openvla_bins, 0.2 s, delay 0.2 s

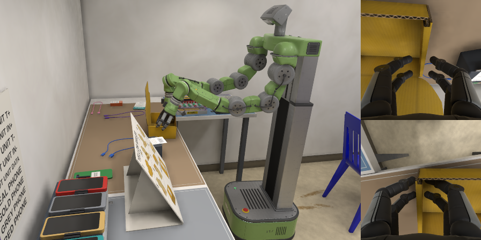R -72 -9 1785, -3 92 38, 7 38 -92, 16, tips 19 -17 143, 18 15 143, -18 15 143, -18 -17 144. L -111 29 1555, -52 81 27, 8 36 -93, 35, tips 18 26 146, 18 -25 146, -18 -26 147, -18 25 147. Base. Camera 1464, 3 -93 -35

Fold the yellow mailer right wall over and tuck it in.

128 107 120 128 128 128 71 128 127 128 128 129 128 128 129 128 128 127 129 132 123 126 129 137 104 71 128 128 128 128 128 128 128 128 128 128 128 128 128 128 128
